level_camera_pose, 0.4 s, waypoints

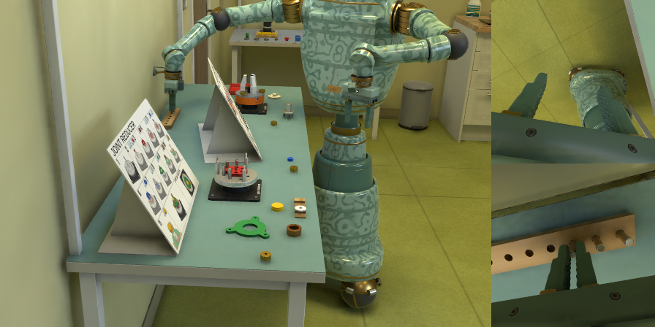R -287 672 2258, -5 100 2, 5 -2 100, 9. L 374 573 1797, 0 100 0, -73 0 69, 66. Base. Camera 1538, 1 37 93, 100 -2 0
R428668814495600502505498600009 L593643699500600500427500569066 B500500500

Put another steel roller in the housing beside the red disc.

R428665814495600501505499600000 L594643699500600501428500569066
